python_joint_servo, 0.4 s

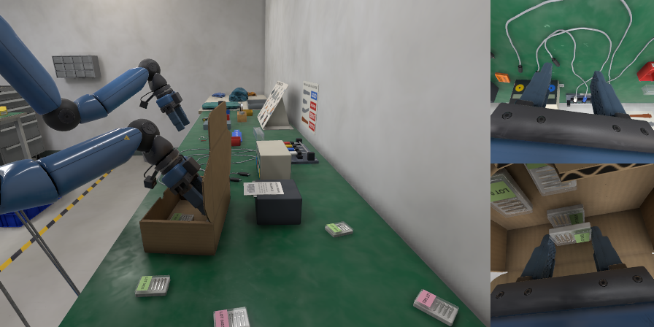R joints -24 -5 105 -35 -80 61, 492 -171 58, 51 -40 -76, 61 79 -1, 52. L joints 13 19 99 17 -98 -47, 608 267 166, 39 -21 -89, 63 77 9, 56. Torso joints 713. Base. Camera 232 -735 381, 52 79 -34, 83 -55 -1
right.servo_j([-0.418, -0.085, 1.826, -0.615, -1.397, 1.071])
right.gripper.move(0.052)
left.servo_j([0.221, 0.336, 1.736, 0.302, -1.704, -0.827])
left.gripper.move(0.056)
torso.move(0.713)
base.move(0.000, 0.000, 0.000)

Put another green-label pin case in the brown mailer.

right.servo_j([-0.411, -0.088, 1.765, -0.615, -1.345, 1.111])
right.gripper.move(0.046)
left.servo_j([0.222, 0.337, 1.731, 0.304, -1.702, -0.828])
